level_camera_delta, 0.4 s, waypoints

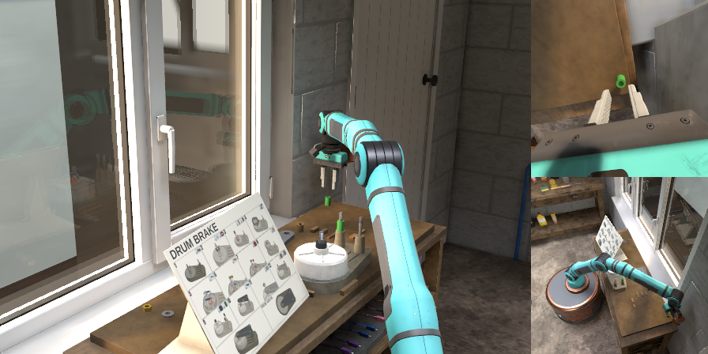R 231 758 2256, 0 100 0, -82 0 57, 32. Base. Camera 1564, 0 31 95, 100 -1 0

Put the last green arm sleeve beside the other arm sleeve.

R497551503501501499500 B500500500
